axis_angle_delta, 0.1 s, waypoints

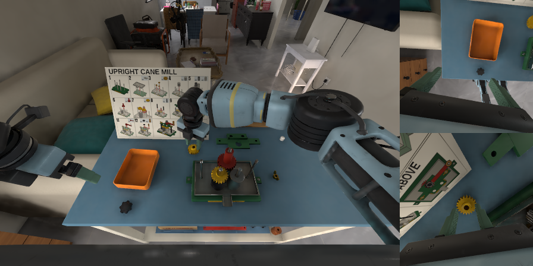R 543 26 42, -1 1 -100, -50 -87 -1, 40. L 342 311 185, 16 -2 -99, -18 -98 -1, 110. Base. Head 0 48. Camera 184 0 510, 67 0 -74, 0 -100 0

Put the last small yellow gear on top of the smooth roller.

right position: 0.0 0.0 -1.0; rotation: -0.01 -0.18 0.98 0.6
left position: 0.0 0.0 0.0
base: 0.0 0.0 0.0
head: 0.0 -0.5
